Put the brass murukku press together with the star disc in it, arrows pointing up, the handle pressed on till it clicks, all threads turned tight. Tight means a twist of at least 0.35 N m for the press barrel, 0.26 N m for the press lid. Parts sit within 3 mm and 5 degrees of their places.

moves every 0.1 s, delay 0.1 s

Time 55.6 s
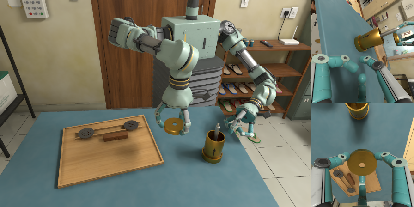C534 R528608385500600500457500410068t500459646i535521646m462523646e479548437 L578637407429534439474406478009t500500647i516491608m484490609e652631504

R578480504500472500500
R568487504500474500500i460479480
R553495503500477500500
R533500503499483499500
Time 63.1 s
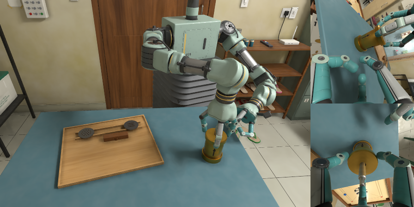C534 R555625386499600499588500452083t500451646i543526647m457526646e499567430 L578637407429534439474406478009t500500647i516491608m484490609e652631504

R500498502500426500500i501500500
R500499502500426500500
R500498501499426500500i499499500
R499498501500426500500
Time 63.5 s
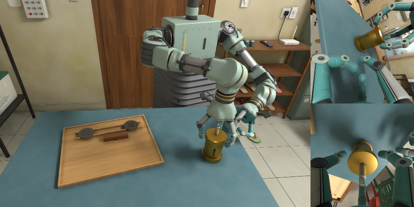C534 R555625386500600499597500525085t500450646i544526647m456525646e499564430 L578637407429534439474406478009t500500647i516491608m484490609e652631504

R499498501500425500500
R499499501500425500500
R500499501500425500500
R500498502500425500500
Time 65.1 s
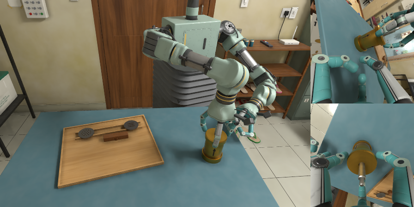C534 R556625386499600502405500470073t500455647i539522647m461522647e502558431 L579637407429534439474406478009t500500647i516491608m484490609e652631504

R499499501500501500500t500501500i499500500m501500500
R499500501500513500500t500514497i484491496m516492496
R499502501500527500500t500527493i469482488m531483489
R499502501500545500500t500535488i459477479m541477480
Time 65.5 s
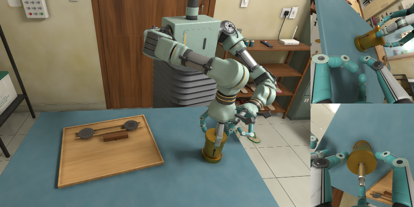C534 R556625386499600502403500476070t500456646i537521646m462521646e502559431 L578637407429534439474406478009t500500647i516491608m484490609e652631504

R499502501500557500500
R499501501500565500500
R499501501500568500500
R499501501500569500500
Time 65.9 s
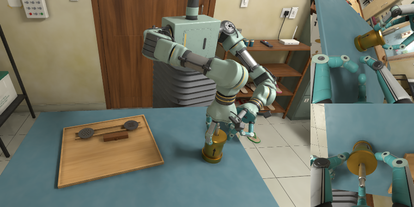C534 R556625386501600502412500548068t500458646i536521646m463521646e501560431 L579637407429534439474406478009t500500647i516491608m484490609e652631504

R499501501500569500500
R499501501500569500500
R499501501500569501500
R499501501500569501500
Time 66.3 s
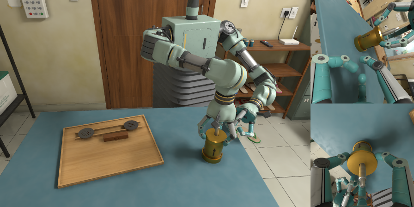C534 R556625386502600501463500593068t500458646i536521646m463521646e500561431 L578637407429534439474406478009t500500647i516491608m484490609e652631504

R499501501500569500500
R499501501500569500500
R499501501500569500500
R499501501500569501500
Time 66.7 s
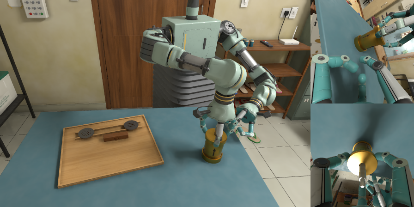C534 R556625386502600499550500587068t500458646i536522646m463521646e499562431 L578637407429534439474406478009t500500647i516491608m484490609e652631504

R499501501500569501500
R499501501500569501500
R499501501500569500500
R499501501500569500500
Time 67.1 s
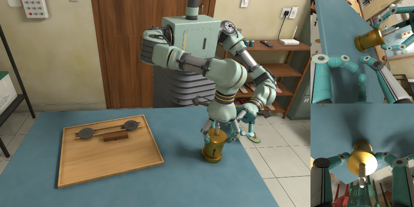C534 R556625387501600499594500534068t500458646i536521646m463521646e499564430 L579637407429534439474406478009t500500647i516491608m484490609e652631504

R499501501500568500500
R499501501500560501500
R499501501500549501500
R499501501500532500500
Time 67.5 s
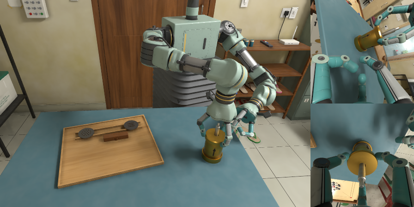C534 R556625387499600499590500456068t500458646i536521646m464521646e499565430 L579637407429534439474406478009t500500647i516491608m484490609e652631504

hold
hold
hold
hold
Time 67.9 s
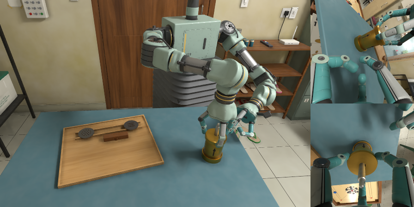C534 R556625387499600499582500443069t500458646i536522646m463521646e499566430 L579637407429534439474406478009t500500647i516491608m484490609e652631504

R499499501t500524493i468483488m531482488
R499498501t500508499i488494498m511493498
Rt500499500i501500500m499500500
R499497501500498500500t500498500i501501500m498501500
R499497501500486500500t500497500i502501500m498501500
R499497501500470500500t500496500i502501500m497502500
R499498501500451500500t500495500i505502500m495503500
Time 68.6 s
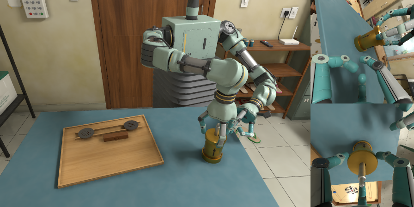C534 R555625386499600499587500450075t500455646i539524646m461522646e499565430 L578637407429534439474406478009t500500647i516491608m484490609e652631504

R499499502500437500500i505502500
R500499502500430500500
R500498502500427500500i501500500
R500498502500426500500
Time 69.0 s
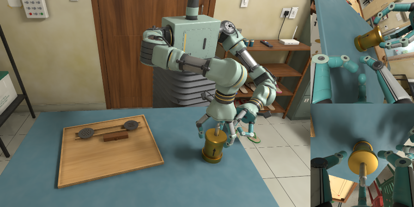C534 R555625386501600499596500529084t500450646i544525646m457525646e499563430 L578637407429534439474406478009t500500647i516491608m484490609e652631504

R500498501500425500500
R500499501500425500500t500500501
R500499501499425500500
R500499502500426500500
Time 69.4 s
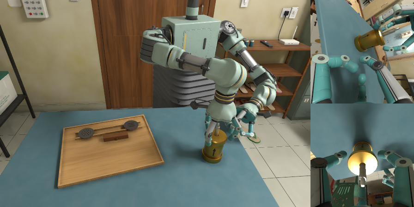C534 R555625386501600500540500592084t500450647i544525646m457525646e499562431 L578637407429534439474406478009t500500647i516491608m484490609e652631504

R500498502500426500500 L499499500
R500498501500426500500 L495501497
R499498501500425499500 L491503493
R499499501500425499500 L487505490
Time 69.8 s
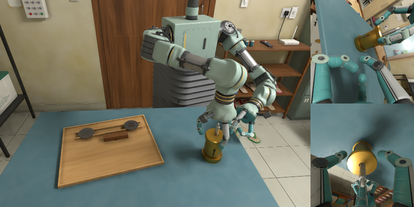C534 R556625386501600501456500590084t500450647i544525646m457525646e500560431 L577638405429534439474406478009t500500647i516491608m484490609e651631503

R499499501500426500500 L486505488
R500499501500426500500 L486505488
R500498502500427500500t500504500i496498500m504498501 L486505488
R500498502500435500500t500505500m504497501 L486506489
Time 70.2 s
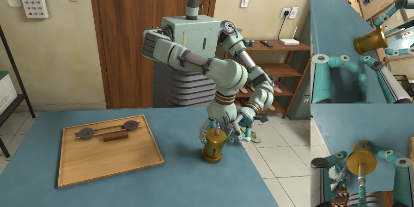C534 R555625386500600502403500525083t500451647i543525646m457525646e502559431 L573640401428534439474406478009t500500647i516491608m484490609e646632499

R500498502500447500500t500505500i496498500m504497500 L486506489
R500499501500466500500t500505500i496498500m504497500 L485504488
Rt500500499i496498500m504498500 L485503488
Rt500499500i496498500m504498500 L485501489
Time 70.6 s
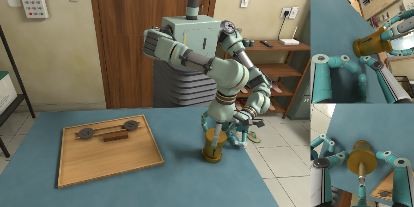C534 R556625386499600502402500478074t500455647i539523647m461522647e502558432 L569642397428534439474406478009t500500647i516491608m484490609e641632495

R499499502500501500500i496498500m500501500 L488502491
R499504502499513500500t500507500i493496499m508496499 L491502494
R500508502499528500500t500521496i477487493m524487493 L495504497
R500508502500546500500t500532490i463479483m538478483 L498506500
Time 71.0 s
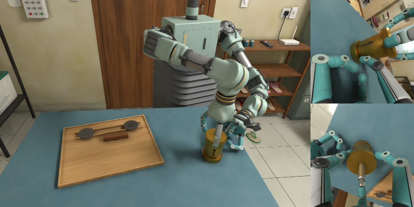C534 R555626386500600501401500488070t500456647i537521646m463522646e502559431 L565643394429534439474406478010t500499646i516491608m484490609e637631493

R500506502500559500500t500534488i459477480m540476480 L499508501
R499505501500567500500m539475480 L499509501
R499505501500570500500 L499509500t500501501
R499505501501571500500i460477480
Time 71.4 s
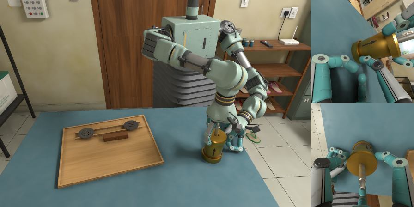C534 R556626387501600501417500556068t500458646i536521646m465523646e501560431 L565645394428533439475406479010t500501647i516491608m484490609e636632493

R499505501501572500500m538474481
R499505501501572500500 Lt500498500
R499505501500571500500
R499505501500571500500 Lt500497499m500500499
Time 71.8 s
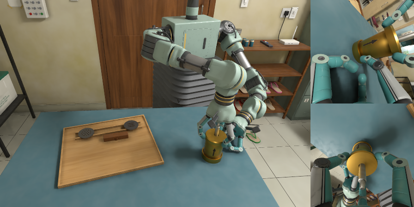C534 R556626387501600500475500597068t500457646i536521646m465522646e500561431 L565645394428533439475406479010t500502647i516491608m484490609e636633494

R499505500500571500500
R499505500500572500500 Lt500497499
R499505500500571500500
R499505500500571500500e501513498 Lt500496499
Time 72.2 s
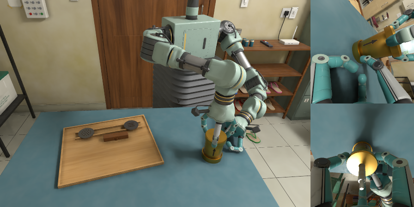C534 R556626387501600499562501578068t500457646i536521646m464522646e499563431 L565645394428533439475406479010t500502647i516491608m484490608e636633494

R499505500500570500500i460478480e500513499
R499505500500563500500 Lt500496498m500500501
R499505501500553500500i458481480m536473481
R500505501500542500500 Lt500495497
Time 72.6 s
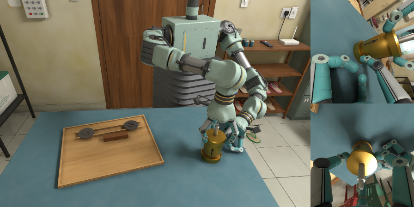C534 R555626386500600498599500517068t500456646i538518646m467523646e499565430 L565645393429533438475406479010t500502648i516491608m484491608e636632493

R500505501500534500500t500534488i457484481m533472482
R501504501500530500500 Lt500494497
R501504500500527500500 Lt500494497
R501504499500519499500i456485480m531472482 Lt500494497
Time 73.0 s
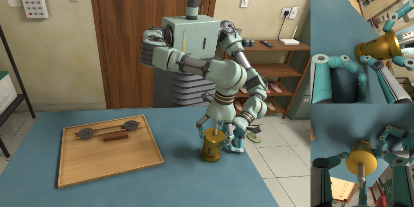C534 R555626387499600498599501485068t500455646i538518646m467522646e499566430 L566645393429533438475406479010t500501647i516491608m484491609e636632493

R501504499500511499500
Lt500494497
R501504499500503500500
Ri456485480m530472483
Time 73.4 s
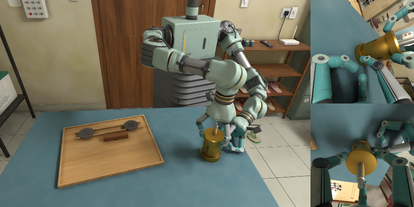C534 R555626387499600499597500474068t500455646i538518646m468521645e499566430 L566645393429533438475406479010t500501647i516491608m484491609e636632493

hold
L494503503
R500502499 L494497503t500493497
R500501499t500519496i477490493m517486494 L497492506
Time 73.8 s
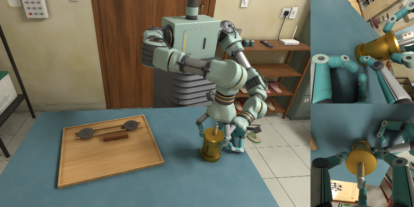C534 R555626387499600499597501474068t500455646i537519646m467521645e499566430 L566645393429533438475406479009t500500647i516491608m484491609e636632493

R500499499t500499500i500499500m501500500 L505490511
R500498499t500498500i502499500m500501500 L513489516t500498499
Rt500497500i502500500m499501500 L518488520t500502501
R498492501t500497500i502501500m497502500 L519488522t500505502e520502515
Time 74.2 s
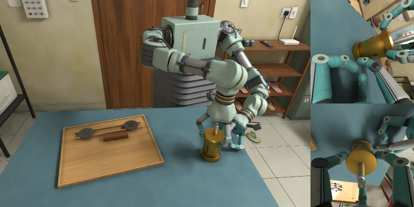C534 R555626386499600499596500473073t500452646i540520646m466522646e499566430 L567642397429534439474406478013t500494644i516491608m484490609e642632496

R495483502501500499500t500496500i504504500m492504500 L519489522t500505502
R483474505501495499500i503505500m492504500 L519489522
R466469510501486500500t500500501i503505501m493502501 L519489521
R446473514501474500500t500510501i491497501m509493501 L515490517
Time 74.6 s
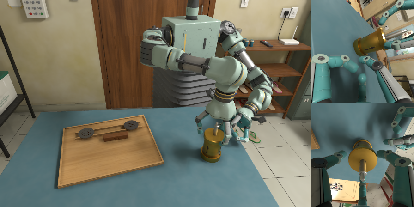C534 R553621387500600500597500475083t500448646i544524646m459525646e494562431 L574639404429534439474406478009t500499646i516491608m484490609e649632502

R432482518500462500500t500512500i489495500m510493500 L509493511
R423494519501455500500t500512500i490494500m510494500
R420503520501451500500t500512500i490494500
R420509520501450500500t500505500i496497500m504498500
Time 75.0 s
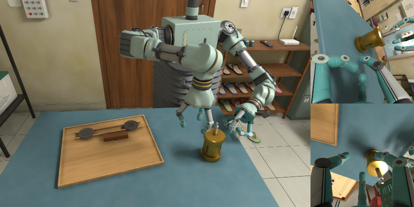C534 R530616392500600500598500518061t500461647i534520647m468519646e470558436 L577637407429534439474406478009t500500646i516491608m484490609e652632504

R421512520500450500500t500505500i495497500m504498500
R422515520500450501500t500504499i496498499m504497499
R423517520500450501500t500512496i486492495m513492495
R424520520500450501500t500504499i495497499m505497499
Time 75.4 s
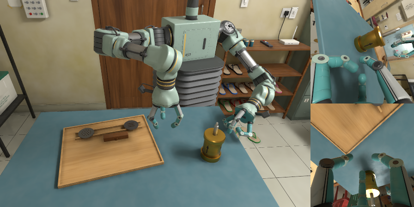C534 R500621399500600500567500574044t500470646i526515646m474515645e448561447 L577637407429534439474406478009t500500646i516491608m484490609e651632504

R424522519500450500500t500498501i502501501m498501501
R425523519500450500500
R427525518500450500500
R437524517500453501500
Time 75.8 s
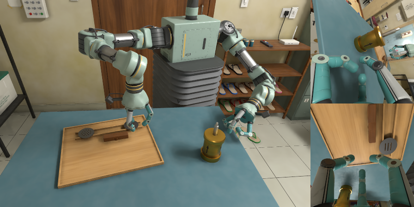C534 R474629405501600500515500599047t500468647i527516646m473515646e431567461 L577637407429534439474406478009t500500646i516491608m484490609e651632504

R452521513500459501500
R470514509500470501500
R485507504
hold
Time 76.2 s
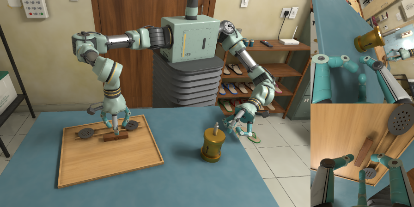C534 R461635408500600500477500597048t500468647i528516647m472516646e424572469 L577637407429534439474406478009t500500646i516491608m484490609e651632504

hold
hold
R501498502500500500500
hold
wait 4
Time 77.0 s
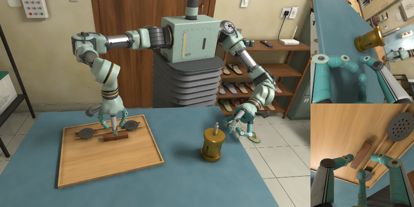C534 R461636408500600500476500597048t500468647i528516647m472516646e424572469 L577637407429534439474406478009t500500646i516491608m484490609e651632504

R501498501
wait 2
R501510501
R502520501t500504500i496498500m503499500
R501525501t500505500m504498500
R501521501t500505500i496498500
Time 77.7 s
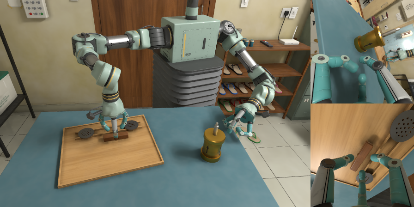C534 R461641408500600500476500597043t500471647i526515647m474515646e425573468 L577637407429534439474406478009t500500646i516491608m484490609e651632504

R501513501t500505500i496498500m503498500
Rt500504500i496498500m503498500
Rt500503500i496498500m503498500
Rt500501500i499499500m500500501
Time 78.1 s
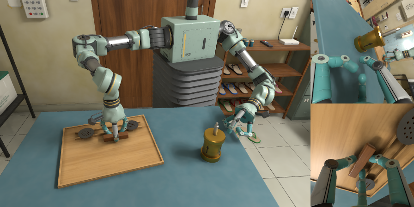C534 R461645408500600500476500597034t500476647i521513647m478513646e425574468 L577637407429534439474406478009t500500646i516491608m484490609e651632504

Rt500504498i496497498m504498498
Ri496497498m504497498
Rt500506498i495496498m505496498
hold
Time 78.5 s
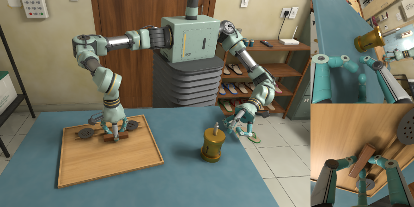C534 R461645408500600500476500597030t500476646i519512646m480513645e425574468 L577637407429534439474406478009t500500646i516491608m484490609e651632504

Ri498497499m502497500
hold
Rm501497499
hold
R501492501
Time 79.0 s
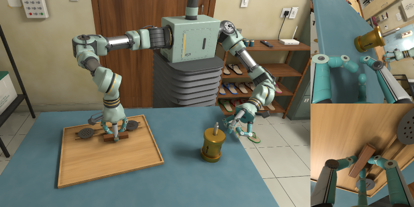C534 R461645408500600500476500597030t500477646i519512646m480512646e425574468 L577637407429534439474406478009t500500646i516491608m484490609e651632504

R504482501
R515469498e508486491
R533459494i499496499m501496499
R550454491
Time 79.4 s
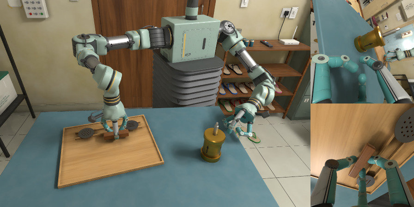C534 R465637407500600500476500597030t500477646i519512646m480512645e426570466 L577637407429534439474406478009t500500646i516491608m484490609e651632504

R563454488
R570457487
R574461486
R575464486
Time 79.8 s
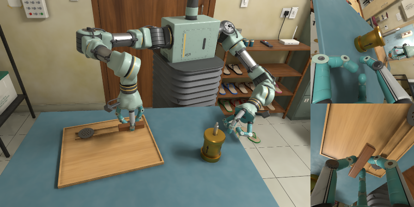C534 R484624403500600500476500597030t500476647i519512646m480512645e439561454 L577637407429534439474406478009t500500646i516491608m484490609e652632504

R577466486i500496499m500496499
R577468486
R578470486
R579472486
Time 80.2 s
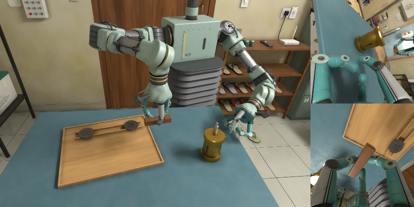C534 R510613398500600500476500597030t500476647i519511645m480512645e459553443 L577637407429534439474406478009t500500646i516491608m484490609e651632504

R579475486
R579477486
R578481486
R569487488
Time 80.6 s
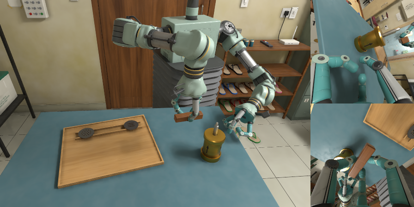C534 R540605392500600501476499597030t500476647i519511645m480511645e484548436 L577637407429534439474406478009t500500646i516491608m484490609e651632504

R554496491
R534501495
R516502498
hold
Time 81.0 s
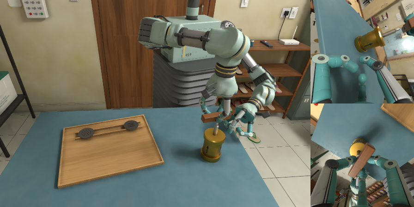C534 R554604389500600500476499597030t500476647i519511645m480511645e500549434 L577637407429534439474406478009t500500646i516491608m484490609e651632504

hold
hold
hold
hold
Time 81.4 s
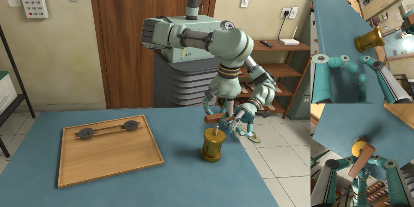C534 R555604389500600500475500597030t500476647i519511645m480511645e500549434 L577637407429534439474406478009t500500646i516491608m484490609e652632504

hold
hold
R499499502
hold
R499499502
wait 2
R499502502497500500500
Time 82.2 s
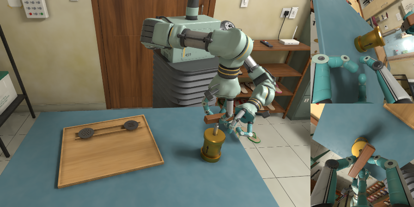C534 R554605389500600500475500597030t500476647i519511645m480511645e500549434 L577637407429534439474406478009t500500646i516491608m484490609e651632504

R498505504495500499500
R498508504
R498508503
R500509502
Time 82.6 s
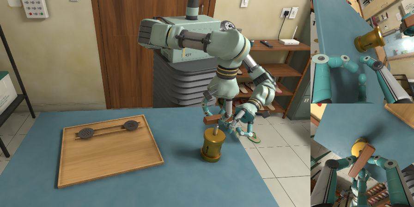C534 R554607389501600496475504597030t500476647i519511645m480511645e496550434 L577637407429534439474406478009t500500646i516491608m484490609e651632504

R500509501
R500507501
hold
hold
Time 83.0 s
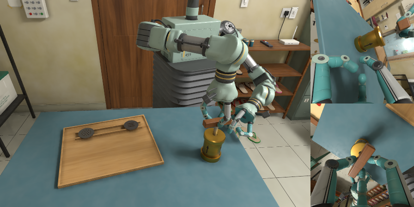C534 R554610389501600496476504597030t500476647i519511645m480511645e496552433 L577637407429534439474406478009t500500646i516491608m484490609e651632504

hold
R500499502
hold
Rt500505498i497498499m503498499
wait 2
Rt500504498i499498499m501499499
Rt500500499i503500500m498500500
Rt500495500i507502501m494502501
Rt500494500i508503501m493503501
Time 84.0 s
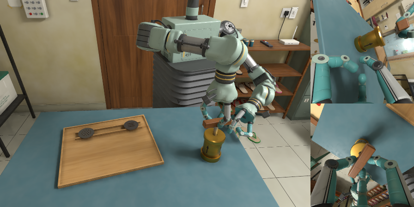C534 R554610389501600496476504597033t500475646i520513645m480513645e496552433 L577637407429534439474406478009t500500646i516491608m484490609e651632504

Rt500494501i507503502m494503502
Rt500497500i504502501m497502501
Rt500499500i501501500
R500497501
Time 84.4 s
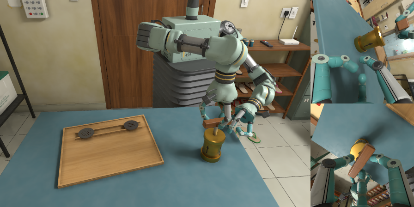C534 R554610389501600496476504597044t500469646i526515647m474515647e496552433 L577637407429534439474406478009t500500646i516491608m484490609e651632504

R499494501
R499489501501500500500
R500485501503500501500t500505500i496498500m504497500
R500482501504500501500
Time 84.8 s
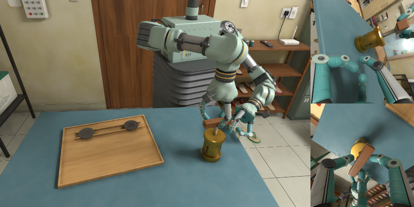C534 R554607389501600497476503597043t500470646i525515646m474515647e497550434 L577637407429534439474406478009t500500646i516491608m484490609e651632504

R501484501i496498500m504497500
R500490500t500505500i496497500m505498500
R500496499t500505500i496497500m505498500
Rm505498500
